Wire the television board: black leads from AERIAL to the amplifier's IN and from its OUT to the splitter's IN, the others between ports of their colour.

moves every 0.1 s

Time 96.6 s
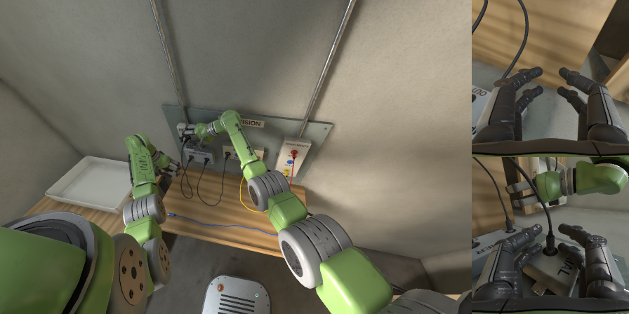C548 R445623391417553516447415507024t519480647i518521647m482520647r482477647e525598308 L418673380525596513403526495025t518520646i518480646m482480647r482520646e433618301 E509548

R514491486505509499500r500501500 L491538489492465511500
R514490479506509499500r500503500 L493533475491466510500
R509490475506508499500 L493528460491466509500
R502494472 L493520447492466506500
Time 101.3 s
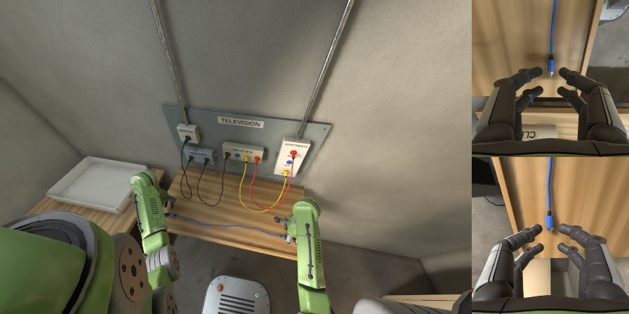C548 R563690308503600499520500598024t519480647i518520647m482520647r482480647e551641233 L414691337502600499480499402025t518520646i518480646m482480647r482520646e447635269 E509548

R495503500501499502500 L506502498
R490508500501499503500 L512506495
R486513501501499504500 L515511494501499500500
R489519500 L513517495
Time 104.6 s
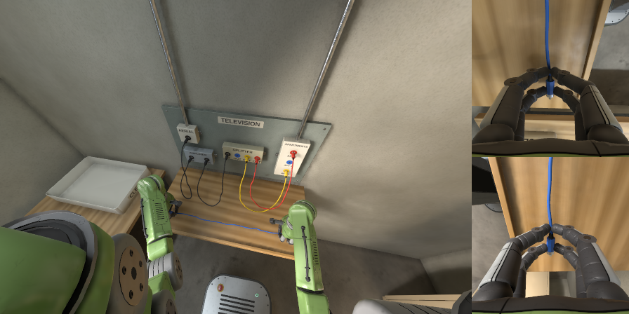C548 R557694308498600501518499598000t519494647i518509648m482512646r482488646e551641231 L420694335502600500481500402000t518507647i518491647m482488645r482512646e449637265 E509548

R501493499 L500493499
hold
hold
R500500500
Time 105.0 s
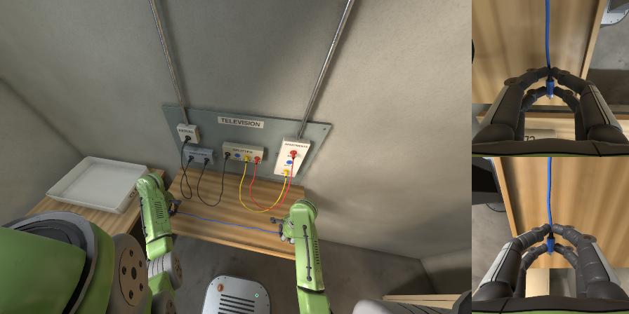C548 R558693308497600501518500598000t519494647i518509648m482512646r482488646e551641232 L420693335502600500481500402000t518507647i518491647m482488645r482512646e449636265 E509548

hold
R500499499
hold
hold
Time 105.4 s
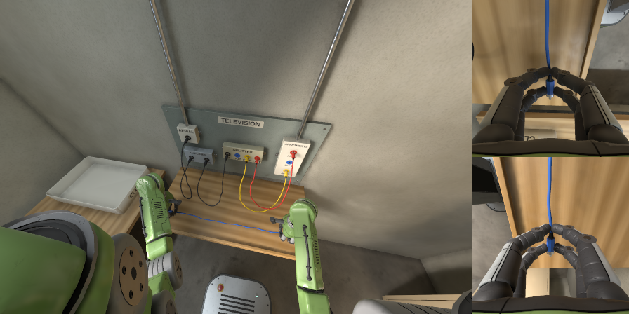C548 R557693308497600501518500598000t519494647i518510648m482512646r482488646e551641232 L420693335502600500481500402000t518507647i518491647m482488645r482512646e449636265 E509548

hold
L502499498
R500498500500499500500 L505500498500501500500
R501496501500494500500 L511500497500504500500
R501493502500488499500 L519501496500507501500
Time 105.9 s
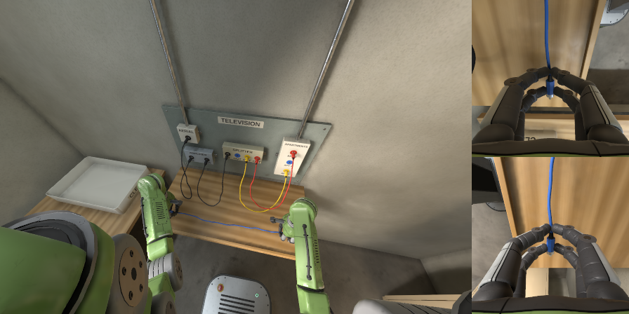C548 R558692309498600501515500599000t519494647i518510648m482512646r482488646e551641233 L422693335502600499479500402000t518507647i518491647m482488645r482512646e450637264 E509548

R501491504500479498500 L529501495500513502500
R502489505501471498500 L536503494500518503500
R504488505501466497500e501504506 L540503495500521504500
R506488504502464496500e500504504 L542503496500522505500
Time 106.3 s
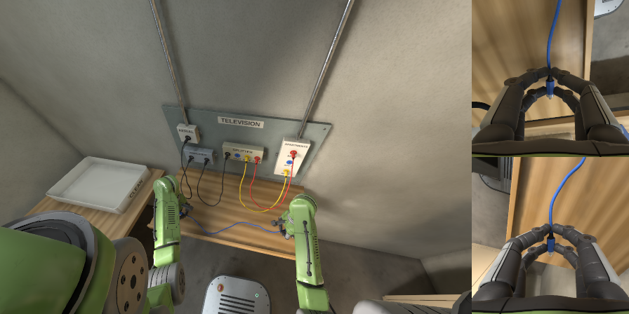C548 R558688311500600501478499597000t519494647i518510648m482512646r482488646e551641235 L435694333497600499457498410000t518507647i518491647m482488645r482512646e453637258 E509548

R510487502503463495500e500504500 L543499497500523506500
R513484502504462496500 L543494497501523506500
R515480505506462499500 L543484496502523506500
R515475511509462503500 L543473496502522506500
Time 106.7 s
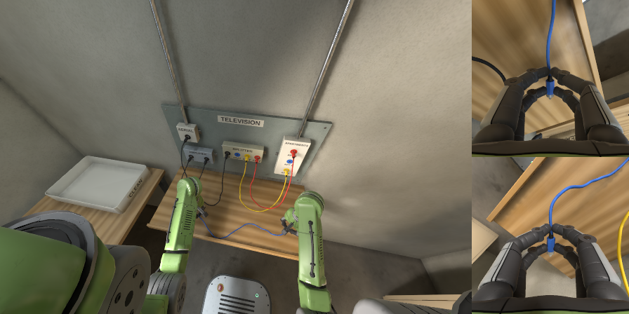C548 R563680313503600509431496572000t519495647i518510648m482512646r482488646e551641235 L453690332488599503430493429000t518507647i518491647m482488645r482512646e454636254 E509548

R514473518513463510500 L542465496503522505500
R512472525515465517500e502500510 L542459495504523503500e499485496
R510472530516471522500e516497533 L541455492504523501500
R510472532515478525500e524493537 L539453491504523499500e499491498
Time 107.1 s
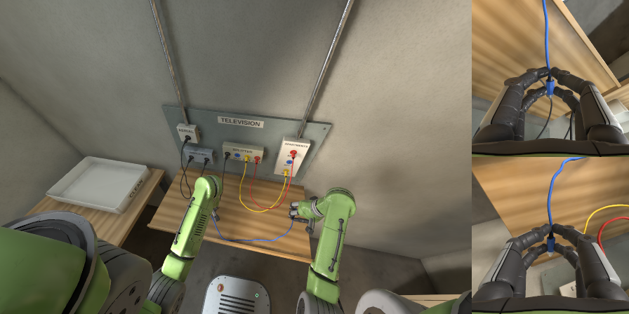C548 R567670323474593524410468528000t519495647i518510648m482512646r482488646e554641244 L470675330484598513411492455000t518507647i518491647m482488645r482512646e453632252 E509548

R509472532512487527500 L537452489502523497500
R507470530508493528500 L537450491500524496500
R502468530505495529500 L534452498498524494500
R498468530504495529500 L529456511495524493500
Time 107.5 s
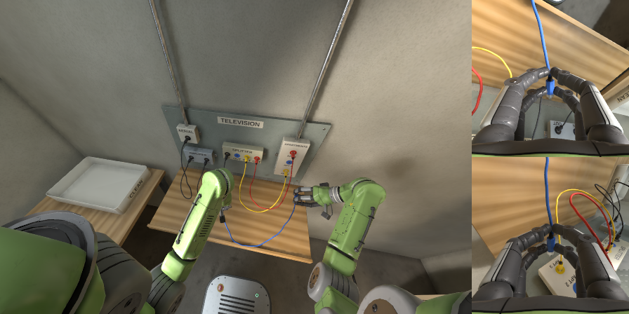C548 R569658337437572529427432510000t519495647i518510648m482512646r482488646e566636258 L486655327495598519401497487000t518507647i518491647m482488645r482512646e454626255 E509548

R493470531503494528500 L525465533493523492500
R490474531502494526500 L520475553493521493500
R490480530501494520500e511492518 L515485566493516493500e521471566
R492486527501495514500e513489527 L512492570493511494500
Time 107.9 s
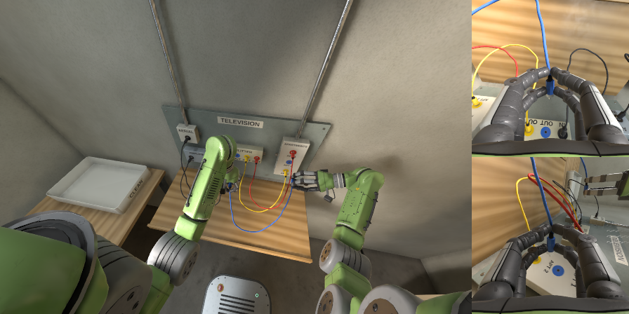C548 R566646349414544524455411502000t519495647i518510648m482512646r482488646e576629272 L495644346508599507402507516000t518507647i518491647m482488645r482512646e463613276 E509548

R494491522500495508500e507494516 L509496564493506495500e515468564
R496494517499496504500 L508496556494503497500
R498497510499497501500 L505497539496501498500
R499496504500498500500 L502497522498500498500
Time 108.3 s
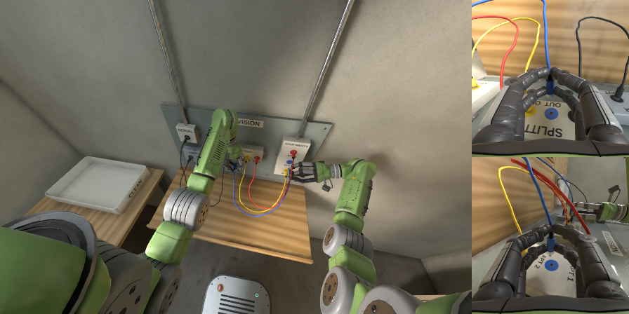C548 R564643356409537518463407501000t519495647i518510648m482512646r482488646e579624279 L500642367512599496403513522000t518507647i518491647m482488645r482512646e469601298 E509548

R499498499500499499500 L499499508
hold
hold
Re502493503
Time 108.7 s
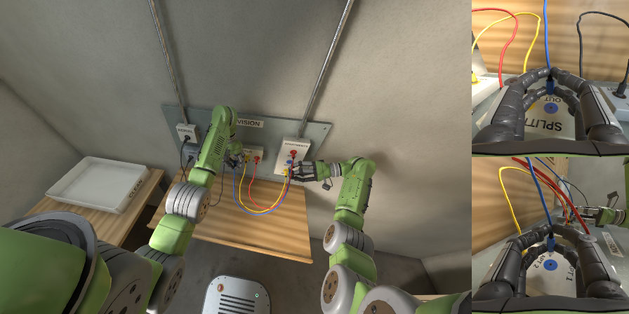C548 R564643357409538517462408500000t519495647i518510648m482512646r482488646e580623281 L500642370514599495403514521000t518507647i518491647m482488645r482512646e469600302 E509548

hold
hold
hold
L499499499
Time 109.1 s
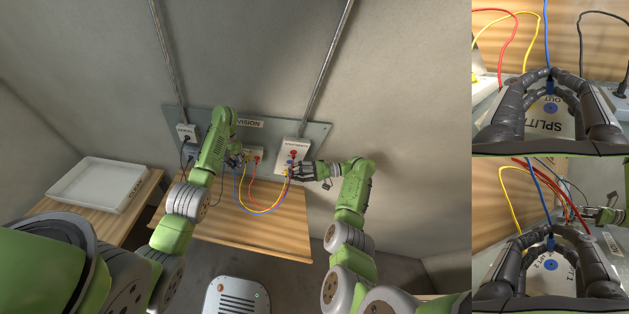C548 R564643357409538517462408501000t519495647i518510648m482512646r482488646e580623281 L500642370514599496403514521000t518507647i518491647m482488645r482512646e469600302 E509548

hold
R498498497
hold
hold
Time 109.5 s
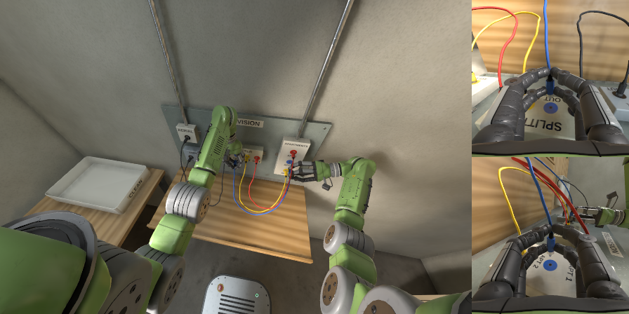C548 R564643357409538518462408500000t519495647i518510648m482512646r482488646e579623281 L500642371514599496403514521000t518507647i518491647m482488645r482512646e469600302 E509548

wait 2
R499499499
R499498501 L499499501
R499498504 L500500504500500501500
R499498507500499500500 L500500507
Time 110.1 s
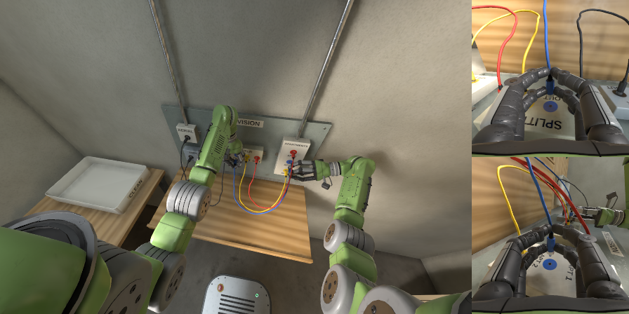C548 R564642358409538517462408500000t519495646i518509648m482512646r482488646e580622282 L500642372513599496403514521000t518507647i518491647m482488645r482512646e469600303 E509548

R500498509 L500500509
R501498510 L500499510
R501499509 L501499509501500500500
R501499508 L501499508
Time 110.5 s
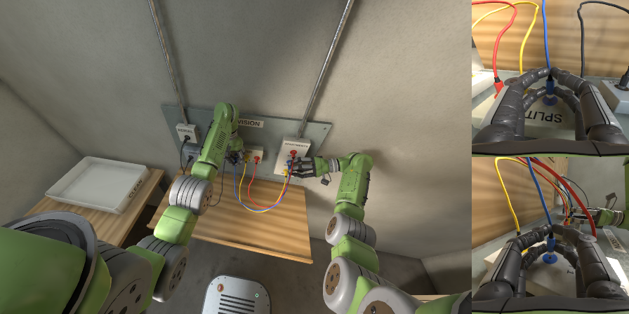C548 R565642362409537516462407500000t519495646i518509648m482512646r482488646e581619285 L501642376513599496403513521000t518507647i518491647m482488645r482512646e470599306 E509548

R501498507501501500500 L501499506
R500499505 L500499505m500545465
R500499505t499535474
R500499505 L500500504
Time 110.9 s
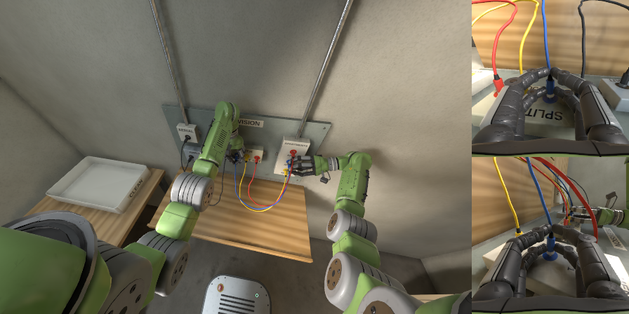C548 R566642366409537517462407500000t519495646i518509648m482512646r482488646e583618289 L502642379513599496403513521000t518507647i518491647m482489645r482512646e471598310 E509548

L500500504
hold
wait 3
L500499504
L500499507
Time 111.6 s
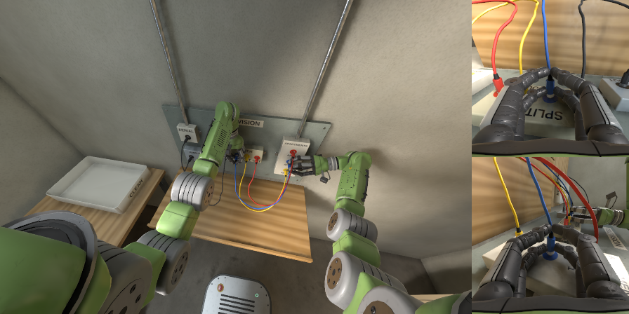C548 R566642366409537517462407500000t519495646i518509648m482512646r482488646e583618290 L502642379513599496403513521000t518507647i518491647m482489645r482512646e471598311 E509548

L501499509
L501499510
L501499510
L501499509
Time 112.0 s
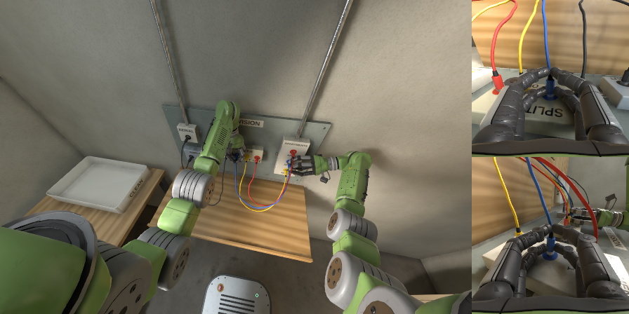C548 R566642366409537517462408500000t519495646i518509648m482511646r482488646e583618290 L502642381513599495403513521000t518507647i518492647m482489645r482512646e472597313 E509548

hold
hold
L500500508
R500500505 L500500505501500500500t500464474i500548460m500545466r500454465
R501500507 L500500502t500474482i500538473m500535477r500464476
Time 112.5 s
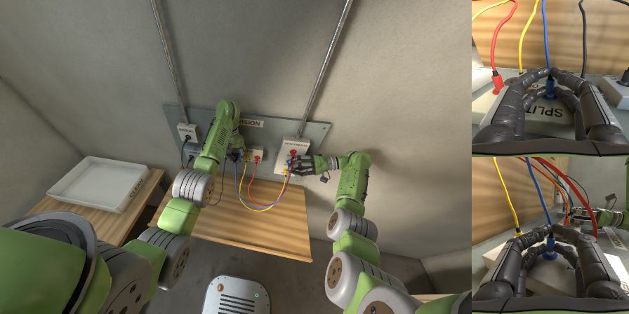C548 R566642366409537517462408500000t519495646i518509648m482511646r482488646e583618291 L502642381513599496403513521000t518507647i518492647m482489645r482512646e472598313 E509548

R501499509 L499500499t500495495i500512492m500512494r500487493
R501499511 L500500499t500511499i500491499m500494500r500505500
R502499511 L500500499t500513500i500487500m500491501r500508500
R501498508r500545465 Lt500514501i500485501m500490502r500508501
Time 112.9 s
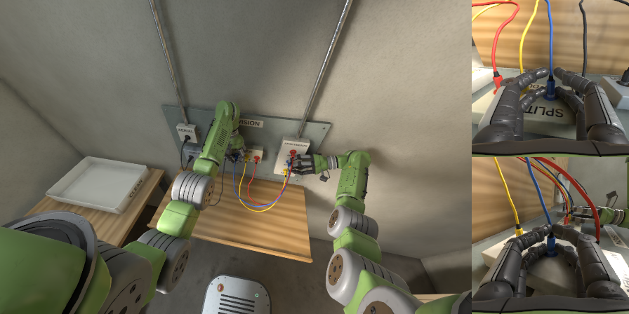C548 R566643368409537517462407500000t519496646i518509648m482512646r482489646e584616292 L502642380513599496403513521013t519515646i518486646m482485645r482517646e472598312 E509548

R501499509 Lt500506501i500492501m500494502
R501499509 Lt500501500i500498500m500499500r500501500
Lt500498500i500501500
Lr500499500
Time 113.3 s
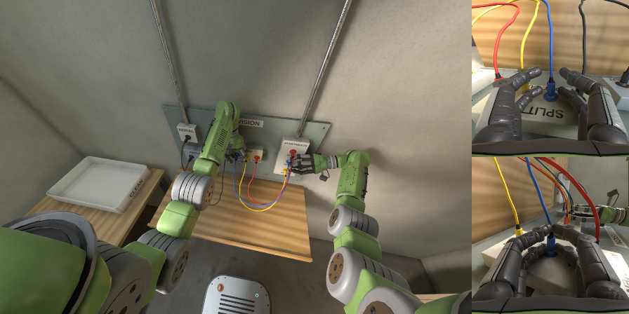C547 R566643368409537517462407500000t519496646i518509648m482512646r482489646e584616293 L502642380513599497403513521026t519521646i518479646m482480647r482521646e472598312 E509548

hold
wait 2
L499503505
L499504506
L499504507
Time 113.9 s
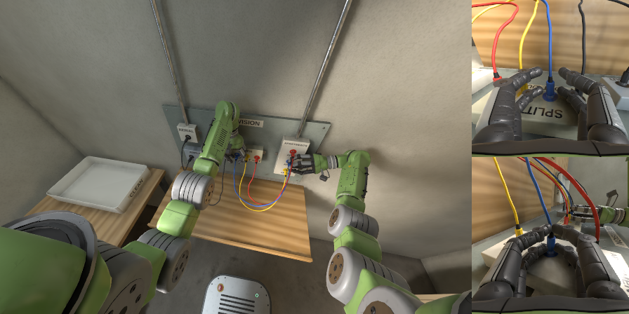C547 R566642368409537517462407500000t519496646i518509648m482512646r482489646e584616293 L502642381513599496403513521024t519520646i518480646m482480646r482520647e471598313 E509548

hold
hold
hold
R500499507 L499499503501500499500
R500499504i500451458m500453464 L498494501504499499500
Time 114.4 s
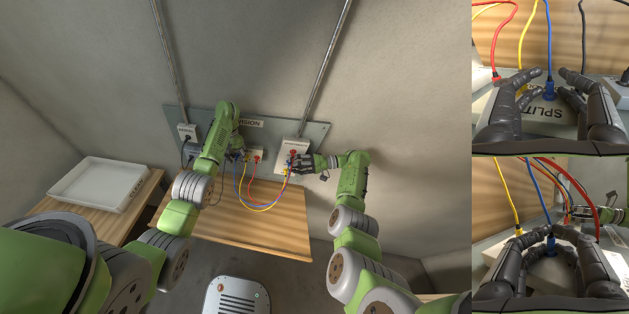C547 R566642368409537517462407500000t519496646i518509648m482512646r482489646e584616293 L502642381513599497403513521024t519520646i518480646m482480646r482520647e471598312 E509548

R499499502t499524483i500461472m500463476r500535477 L496487496508499498500
R499499500t499503495i500487491m500486493r500512494 L494482490511499498500t500503500i500497500m500497500r500503500
Rt499487500i500508498m500505500r500494500 L493482483512498498500t500509500i500492500m500491500r500509500
Rt499484501i500511499m500508500r500491501 L493485478510498498500t500510500i500490500m500490500r500510500
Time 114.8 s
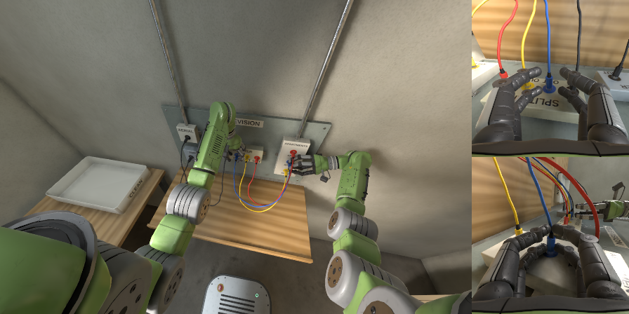C548 R566642366409537517462407500002t519493644i518510646m482513646r482487646e583617290 L500636376516598512403513521031t519523646i518477646m482477646r482523647e468603301 E509548

R499499500t500484502i500512500m500509500r500491501 L492485471509499498500
Rt500494501i500507501m500506501r500492501 L491483467509499498500
R499500499500499500500i500502500m500502500r500492501 L490481464509499498500i500499500
Rt500502500r500494501 L491482465508499499500
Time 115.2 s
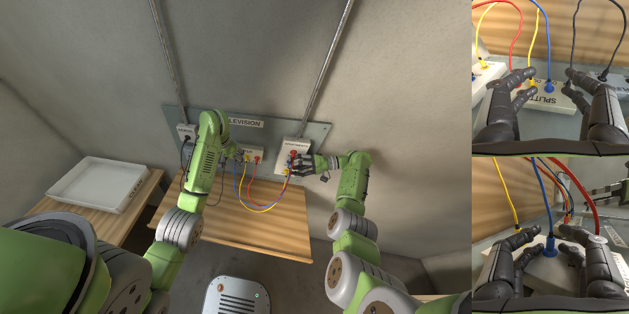C548 R566642366409537518462407500026t518479647i518521646m482521646r482480646e583617289 L496628364519595526403513521045t519530646i518470646m482470646r482530647e464609285 E509548

R501499499i500499500m500499500 L493486471506499499500
R503499498501501500500e502498503 L494490479504500499500e495509483
R509496493503505500500e500508487 L496495489502500500500e498508494
R514493487504509499500t500496500i500504500m500503500r500496500 L498499496e500505500
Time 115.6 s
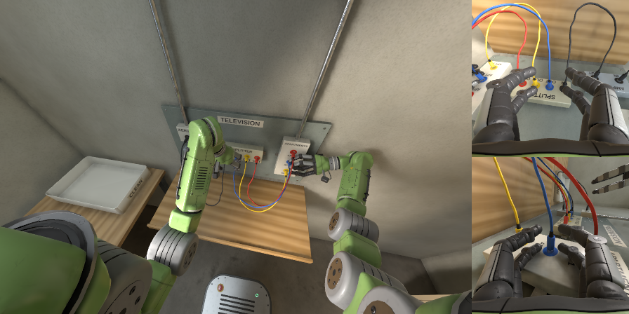C548 R567642365409537520462407500024t518480647i518520646m482520646r482476647e583618287 L494624355520592533403513521045t519530646i518470646m482470646r482531647e462613276 E509548

R514492480505511499500t500491500i500509500m500509500r500492500 L500500498500500500500
R511492476505511499500t500490500i500510500m500510500
R508493470504511500500r500496499
R507493467504510500500
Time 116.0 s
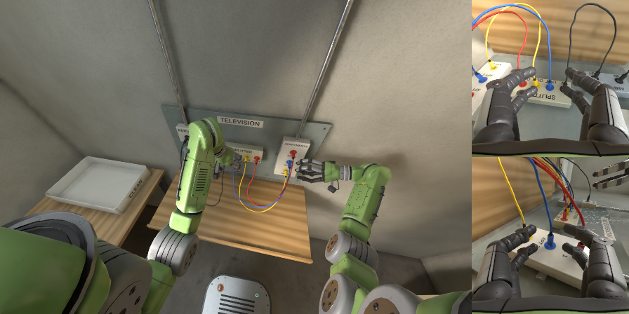C548 R573639357415537537461408501043t518470647i518529646m482529647r482469647e579627273 L494624354520592533403513521045t519530646i518470646m482470646r482531647e461614276 E509548

R507494463504509500500
R508493461504509499500
R508494463504509499500
R506495469503508500500
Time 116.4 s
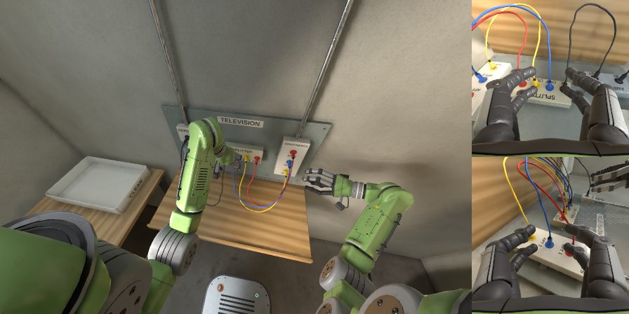C548 R577636342422536551459409501045t518469647i518531646m482531647r482469646e572634258 L494624355520592533403513521045t519530646i518470646m482470646r482531647e462614277 E509548

R504496480502505500500
R502498490
hold
hold
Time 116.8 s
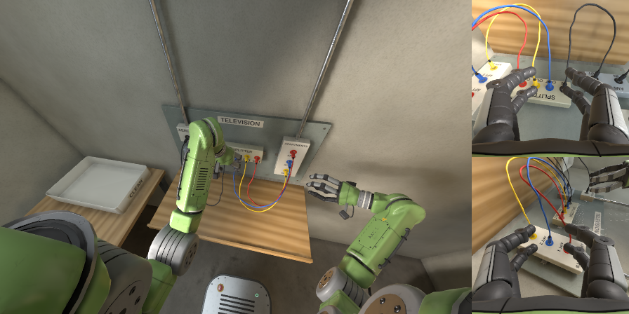C548 R578635337424535556459409501045t518469647i518531646m482531647r482469646e570635254 L494624355520592533403513521045t519530646i518470646m482470646r482531647e462614277 E509548

R499500499
hold
hold
hold
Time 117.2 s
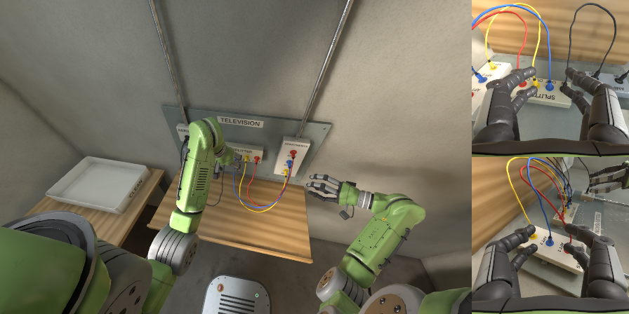C548 R578635337424535555459409501045t518469647i518531646m482531647r482469646e570635253 L494624355520592533403513521045t519530646i518470646m482470646r482531647e462614276 E509548

R499499499 L498499498
L498498497
L499497495
hold
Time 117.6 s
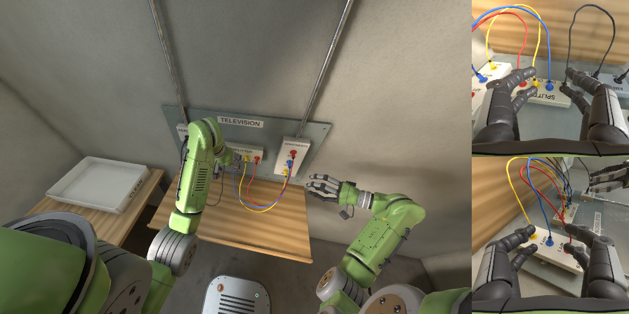C548 R578635337424535555459409501045t518469647i518531646m482531647r482469646e570635253 L494624354520592533403513521045t519530646i518470646m482470646r482531647e461614276 E509548

L499499497
hold
hold
hold
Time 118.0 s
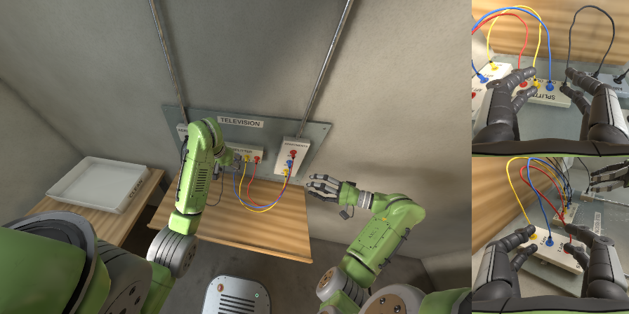C548 R578635337424535555459409501045t518469647i518531646m482531647r482469646e570635253 L494623354520592533403513521045t519530646i518470646m482470646r482531647e461613276 E509548

hold
hold
hold
hold
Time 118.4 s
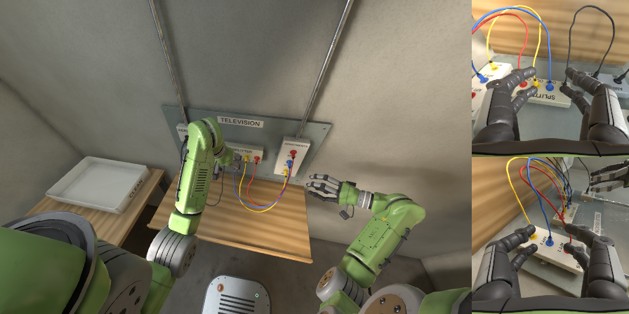C548 R578635337424535555459409501045t518469647i518531646m482531647r482469646e570635253 L494623354520592533403513521045t519530646i518470646m482470646r482531647e461613276 E509548

hold
hold
hold
hold
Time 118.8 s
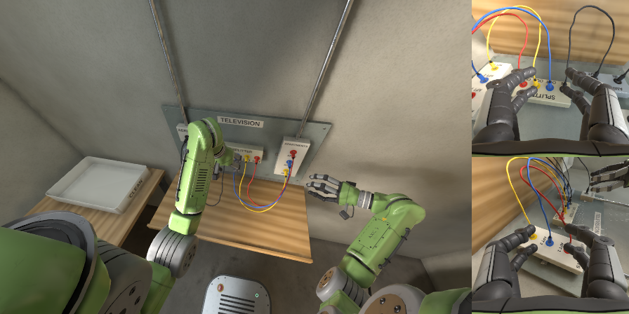C548 R578635337424535555459409501045t518469647i518531646m482531647r482469646e570635253 L494623354520592533403513521045t519530646i518470646m482470646r482531647e461613276 E509548

done
